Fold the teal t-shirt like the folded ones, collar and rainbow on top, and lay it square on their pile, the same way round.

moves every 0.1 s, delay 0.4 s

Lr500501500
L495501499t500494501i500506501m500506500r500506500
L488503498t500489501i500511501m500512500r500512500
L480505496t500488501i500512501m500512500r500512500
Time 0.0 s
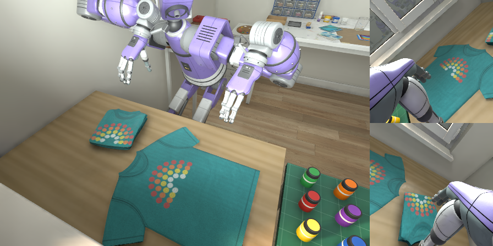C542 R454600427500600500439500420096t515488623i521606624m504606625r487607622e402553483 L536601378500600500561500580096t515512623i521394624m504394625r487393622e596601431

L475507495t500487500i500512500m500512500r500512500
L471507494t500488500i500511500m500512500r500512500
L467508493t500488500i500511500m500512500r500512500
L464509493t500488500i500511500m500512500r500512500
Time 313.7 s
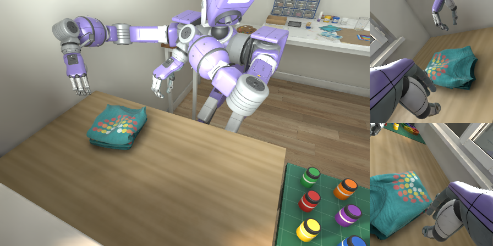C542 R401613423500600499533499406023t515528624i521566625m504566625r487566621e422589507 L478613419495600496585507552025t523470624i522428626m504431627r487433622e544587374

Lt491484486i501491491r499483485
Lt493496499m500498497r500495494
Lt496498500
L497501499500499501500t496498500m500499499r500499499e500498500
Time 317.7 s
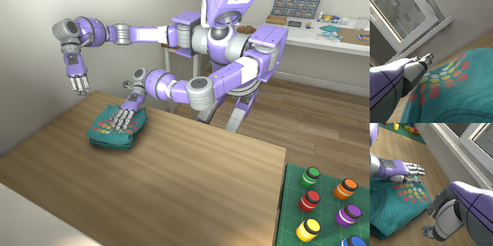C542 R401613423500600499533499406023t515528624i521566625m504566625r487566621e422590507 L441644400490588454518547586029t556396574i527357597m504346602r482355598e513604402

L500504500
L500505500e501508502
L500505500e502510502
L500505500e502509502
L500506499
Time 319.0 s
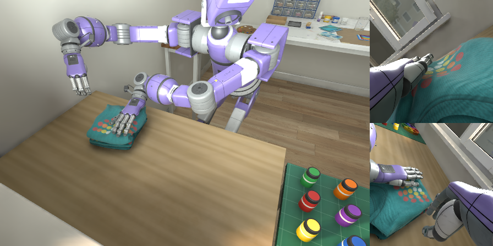C542 R401614423500600499533499406023t515528624i521566625m504566625r487566621e422589507 L441649400490588454518547586029t556396574i527357597m504346602r482355598e514610404

L500505500e502508502
L500505500
L500506500
L500506500
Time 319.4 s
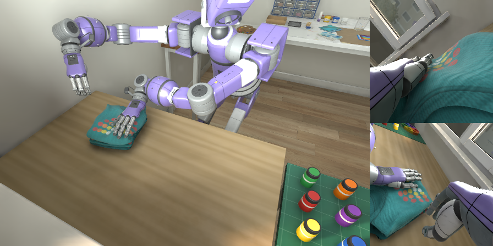C542 R401614423500600499533499406023t515528624i521566625m504566625r487566621e422590507 L441652400490588454518547586029t556396574i527357597m504346602r482355598e514613404

L500506500
L500506500
L500506500
L500506500e501508503
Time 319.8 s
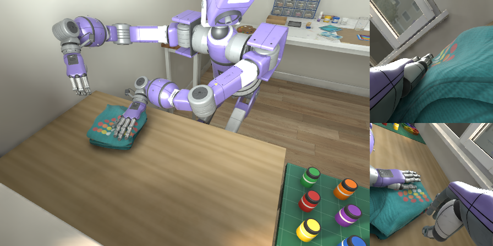C542 R401613423500600499533499406023t515528624i521566625m504566625r487566621e422589507 L441654400490588454518547586029t556396574i527357597m504346602r482355598e515615405

L500506500e502510503
L500505500t499500500m500501500e502508503
L500504500
L500504500
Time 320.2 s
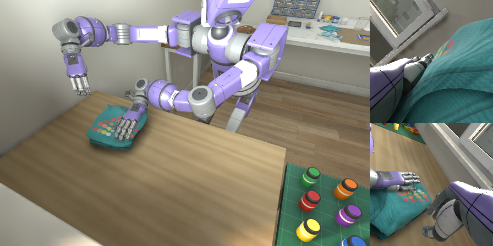C542 R401614423500600499533499406023t515528624i521566625m504566625r487566621e422589507 L441657400490588454518547586030t556396574i527357597m504346602r482355598e515617406

hold
Lr500501500
Lm500500501
hold
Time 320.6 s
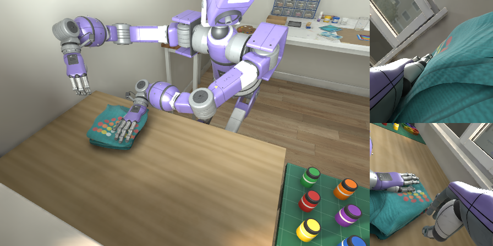C542 R402613423500600499533499406023t515528624i521566625m504566625r487566621e422589507 L441658400490588454518547586029t555396574i527356596m504347602r482355597e516619407

hold
hold
L500498500
L501494500t499500500
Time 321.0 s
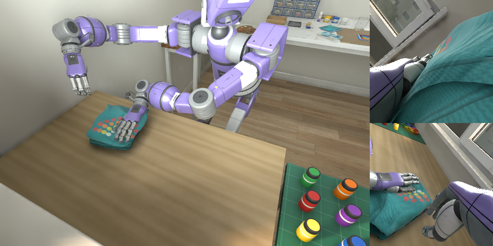C542 R402613423500600499533499406023t515528624i521566625m504566625r487566621e422589507 L441658400490588454518547586030t555396574i527356596m504346601r482355597e516619407

L500490500500499499500t498499500i500500501
L500486499t497499501
L500483499t499499501
L500483500t502500500
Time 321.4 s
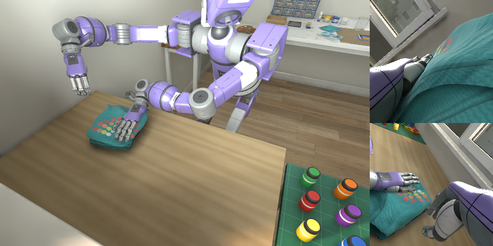C542 R401613423500600499533499406023t515528624i521566625m504566625r487566621e422589507 L441657400490588454518547586029t555396574i527356596m504346602r482356597e516619406

L501483500
L501484500
L501484500t502501500e498484493
L502485500501501500500e496472490
